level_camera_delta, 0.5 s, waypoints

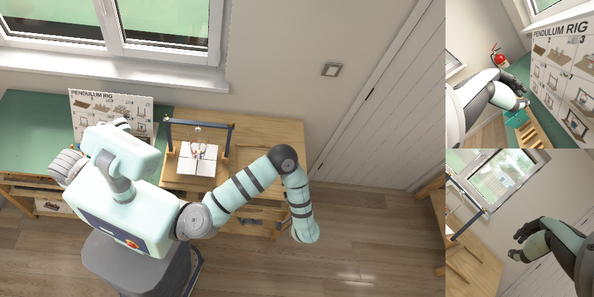R 318 1081 516, -6 77 64, -7 -64 76, 22, tips 12 22 104, 20 56 105, 5 57 105. L -473 1273 888, -11 94 33, 97 17 -16, 12, tips 13 -27 104, 20 -51 106, 5 -52 106. Base. Camera 1486, 6 84 54, 100 -7 0

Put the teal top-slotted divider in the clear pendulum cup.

R500500500500500500501t500500500i500500500m500500500 L434605434467481509501t500500500i500499499m500500500 B500500500
